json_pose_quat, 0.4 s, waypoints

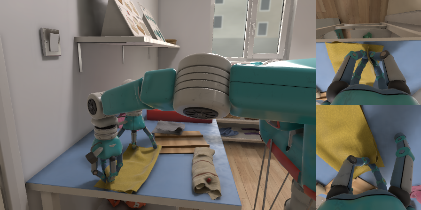R 587 -85 24, 1 0 -100, 20 -98 0, 0, tips 0 -5 119, 75 0 122, 0 8 121, -76 0 122. L 613 119 20, 0 0 -100, 74 67 1, 0, tips 0 7 121, 5 0 120, 0 -6 120, -8 0 121. Base. Camera 405 646 371, 12 -96 -24, -99 -13 0
{"right": {"position": [0.587, -0.085, 0.024], "rotation": [0.000, -0.995, -0.098, -0.003], "gripper": 0.000, "thumb": [0.000, -0.005, 0.119], "index": [0.075, 0.000, 0.122], "middle": [0.000, 0.008, 0.121], "ring": [-0.076, 0.000, 0.122]}, "left": {"position": [0.613, 0.119, 0.020], "rotation": [0.000, 0.408, 0.913, 0.003], "gripper": 0.000, "thumb": [0.000, 0.007, 0.121], "index": [0.005, 0.000, 0.120], "middle": [0.000, -0.006, 0.120], "ring": [-0.008, 0.000, 0.121]}, "base": [0.000, 0.000, 0.000]}

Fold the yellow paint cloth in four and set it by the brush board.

{"right": {"position": [0.587, -0.087, 0.020], "rotation": [0.004, -0.997, -0.079, 0.000], "gripper": 0.012, "thumb": [0.000, -0.016, 0.122], "index": [0.093, 0.000, 0.111], "middle": [0.000, 0.016, 0.122], "ring": [-0.092, 0.000, 0.112]}, "left": {"position": [0.614, 0.119, 0.019], "rotation": [0.000, 0.408, 0.913, 0.002], "gripper": 0.011, "thumb": [0.000, 0.017, 0.122], "index": [0.016, 0.000, 0.122], "middle": [0.000, -0.016, 0.122], "ring": [-0.016, 0.000, 0.122]}}
